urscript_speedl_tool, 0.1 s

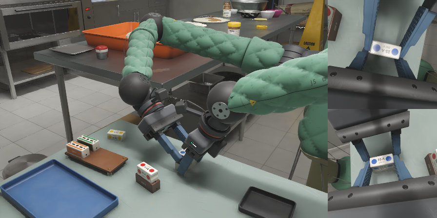R 48 410 633, 60 60 -53, -65 -1 -76, 49. L 64 435 620, -32 91 27, 64 0 77, 59. Camera 1304, 0 42 91, 100 1 0

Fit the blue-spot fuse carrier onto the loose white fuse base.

speedl(in_tool([-0.015, 0.006, 0.006, 0.00, 0.00, 0.00]), a=5) # right
rq_move(164) # right
speedl(in_tool([0.000, 0.000, 0.000, 0.00, 0.00, 0.00]), a=5) # left
rq_move(140) # left
